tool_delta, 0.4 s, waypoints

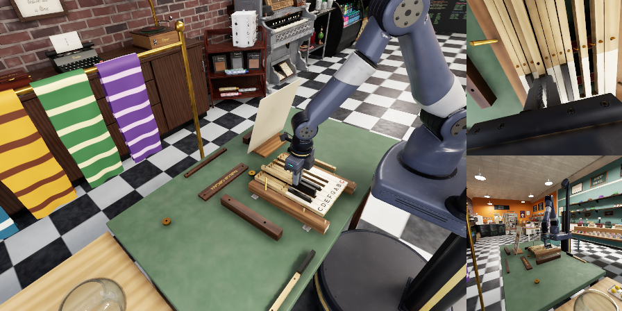R 186 620 636, 0 100 0, 67 0 74, 10. Base. Camera 712, -4 61 79, 100 6 0

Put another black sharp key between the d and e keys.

R499500522500500500490 B500500500
